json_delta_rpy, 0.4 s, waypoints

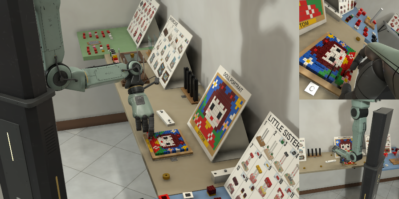R 305 -224 37, 0 -5 -100, -71 -71 4, 25, tips 22 26 129, 22 86 131, 8 53 76, -13 51 67. Base. Camera -1015 -1132 940, 75 51 -43, 54 -84 -5

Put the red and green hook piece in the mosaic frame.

{"arm": {"position": {"x": 2.0, "y": -3.5, "z": -7.6}, "grip": 0.08, "thumb": {"thumb_x": 0.0, "thumb_y": 5.8, "thumb_z": -1.9}, "index": {"index_x": 0.9, "index_y": -6.2, "index_z": -2.8}, "middle": {"middle_x": 0.0, "middle_y": 0.0, "middle_z": -0.1}, "ring": {"ring_x": 0.0, "ring_y": 0.0, "ring_z": -0.1}}, "base": {"forward": 0.0, "left": 0.0, "turn_left": -0.1}}
